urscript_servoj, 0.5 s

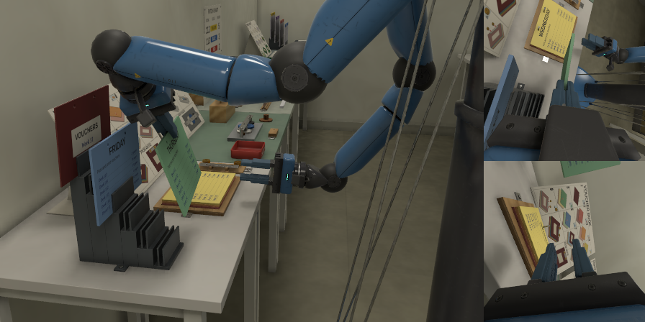R joints -1 -23 64 8 54 86, 372 -237 87, 99 -10 7, -7 -2 100, 28. L joints -15 33 68 39 -109 -65, 536 -43 250, -33 -52 -79, -94 11 32, 4. Torso joints 801. Base. Camera 415 933 533, -3 -94 -34, -100 3 0
servoj([-0.0161, -0.4028, 1.1115, 0.1437, 0.9395, 1.5035]) # right
rq_move(178) # right
servoj([-0.2613, 0.5783, 1.1843, 0.6741, -1.9073, -1.1405]) # left
rq_move(243) # left
set_torso([0.801])
set_base([0.000, 0.000, 0.0000])

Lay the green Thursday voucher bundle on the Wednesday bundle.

servoj([-0.0509, -0.3650, 0.9652, -0.0100, 1.3690, 1.5984]) # right
servoj([-0.3663, 0.6671, 0.9189, 0.8524, -1.8774, -0.8295]) # left
rq_move(255) # left
